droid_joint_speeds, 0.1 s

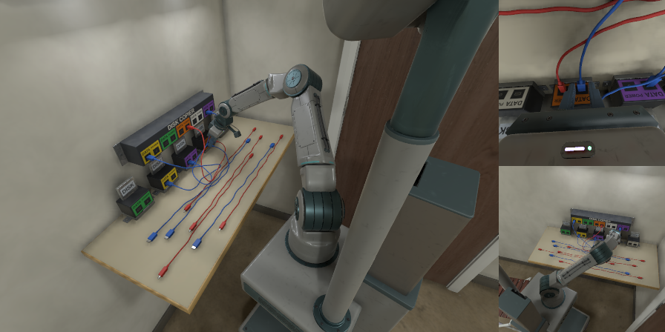R joints 53 49 49 92 -34 29 -12, 688 -169 56, 49 14 -86, -27 96 0, 25. Torso joints 472. Base. Camera -93 442 676, 52 -58 -62, -77 -64 -4

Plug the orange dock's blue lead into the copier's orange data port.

[0.74, -0.12, 0.70, 0.31, 0.12, 0.37, -0.65, 0.77, -0.003, 0.000, 0.000, 0.00]
